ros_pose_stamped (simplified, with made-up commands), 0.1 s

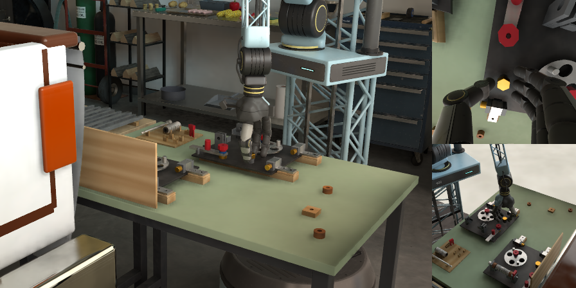R 460 211 57, 0 0 -100, -86 -51 0, 36, tips 0 -31 176, 30 28 178, 0 29 178, -30 28 178. Base. Camera 1646 1548 674, -59 -75 -32, -79 61 2
pose: {position: {x: 0.4603, y: 0.2111, z: 0.0567}, orientation: {x: 0.869, y: -0.494, z: 0.000, w: 0.002}}
gripper: {position: 0.0363}
thumb: {thumb_x: 0.0000, thumb_y: -0.0307, thumb_z: 0.1757}
index: {index_x: 0.0303, index_y: 0.0284, index_z: 0.1780}
middle: {middle_x: 0.0000, middle_y: 0.0289, middle_z: 0.1778}
ring: {ring_x: -0.0303, ring_y: 0.0283, ring_z: 0.1777}
base: {forward: 0.0000, left: 0.0000, turn_left: 0.000}

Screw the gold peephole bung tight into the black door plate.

pose: {position: {x: 0.4604, y: 0.2108, z: 0.0567}, orientation: {x: 0.868, y: -0.497, z: 0.000, w: 0.002}}
gripper: {position: 0.0298}
thumb: {thumb_x: 0.0000, thumb_y: -0.0262, thumb_z: 0.1757}
index: {index_x: 0.0303, index_y: 0.0234, index_z: 0.1780}
middle: {middle_x: 0.0000, middle_y: 0.0244, middle_z: 0.1778}
ring: {ring_x: -0.0303, ring_y: 0.0243, ring_z: 0.1778}
base: {forward: 0.0002, left: 0.0000, turn_left: 0.000}
